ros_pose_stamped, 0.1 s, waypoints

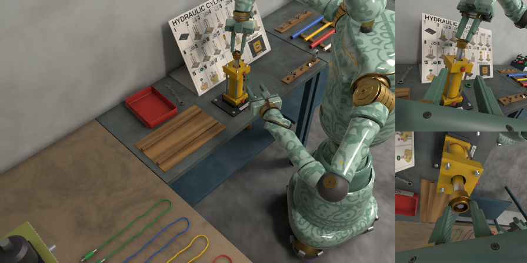R 507 -132 277, 8 38 -92, -98 21 0, 29. L 434 52 235, 35 -93 -3, -94 -35 0, 44. Base. Camera 515 1242 1271, 8 -68 -73, -100 -8 -4
right_pose: {position: {x: 0.5066, y: -0.1324, z: 0.2769}, orientation: {x: -0.615, y: 0.763, z: 0.124, w: 0.155}}
right_gripper: {position: 0.0286}
left_pose: {position: {x: 0.4342, y: 0.0520, z: 0.2352}, orientation: {x: 0.591, y: -0.409, z: 0.572, w: 0.395}}
left_gripper: {position: 0.0439}
base: {forward: 0.0000, left: 0.0000, turn_left: 0.000}

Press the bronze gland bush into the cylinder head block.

right_pose: {position: {x: 0.5064, y: -0.1331, z: 0.2624}, orientation: {x: -0.612, y: 0.764, z: 0.127, w: 0.156}}
right_gripper: {position: 0.0182}
left_pose: {position: {x: 0.4344, y: 0.0524, z: 0.2352}, orientation: {x: 0.593, y: -0.409, z: 0.572, w: 0.394}}
base: {forward: -0.0002, left: 0.0000, turn_left: 0.001}
